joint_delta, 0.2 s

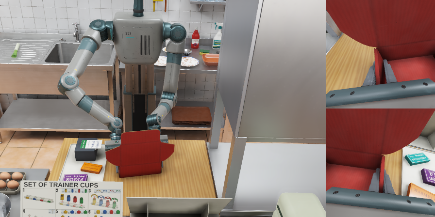R joints 66 21 -116 85 1 -52 107, 734 -76 30, 77 14 -62, 18 -98 0, 9. L joints 10 -4 -17 92 -24 -58 32, 694 135 33, 75 12 -65, 17 -98 2, 22. Torso joints 928. Base. Camera 2089 94 1264, -85 3 -53, 2 100 3

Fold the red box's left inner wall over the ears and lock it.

R497503501500488499504491 L502498501494488498503490 B500500500
